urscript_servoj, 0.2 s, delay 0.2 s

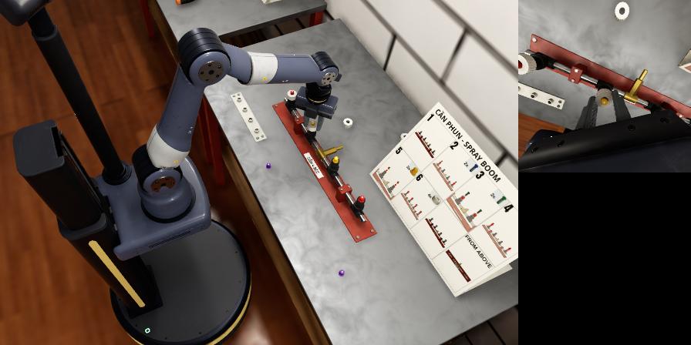R joints 0 32 79 0 69 138, 534 -2 121, 0 0 -100, 67 -74 0, 29. Torso joints 473. Base. Camera 57 -695 1130, 22 50 -84, 92 -40 0
servoj([0.0045, 0.5611, 1.3733, 0.0009, 1.2016, 2.4017])
rq_move(188)
set_torso([0.473])
set_base([0.000, 0.000, 0.0000])

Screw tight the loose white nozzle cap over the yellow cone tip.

servoj([0.0026, 0.5624, 1.3702, 0.0020, 1.2098, 2.4060])
rq_move(214)
set_base([0.000, 0.000, -0.0004])
